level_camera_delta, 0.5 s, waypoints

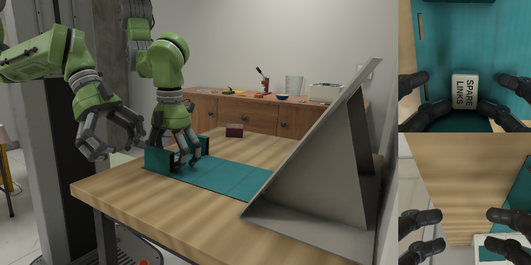R -153 186 501, 49 82 -30, 56 -3 83, 45, tips 18 -30 130, 18 30 131, -18 30 131, -18 -30 130. L -63 246 603, 2 100 3, 82 1 -57, 76, tips 19 44 141, 18 -48 142, -18 -24 140, -18 24 140. Base. Camera 262, 0 27 96, 100 -1 0

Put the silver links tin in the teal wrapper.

R500500501500500500499t500500500i500500500m500500500r500499500 L499500501500500500502t500503506i500501504m500471507r500529507 B500500500
